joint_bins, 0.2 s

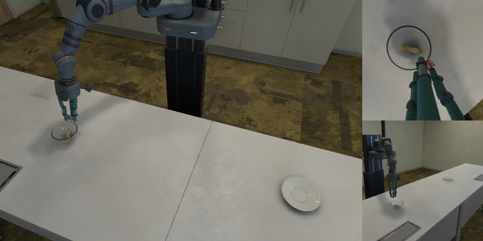R joints 50 -22 75 67 -15 31 -17, 616 -377 96, 16 -15 -98, -22 -97 11, 29. Torso joints 866. Base. Camera 1298 363 975, -66 -19 -73, -27 96 -1

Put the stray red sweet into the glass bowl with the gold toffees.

128 127 127 129 128 127 129 52 128 127 125 129
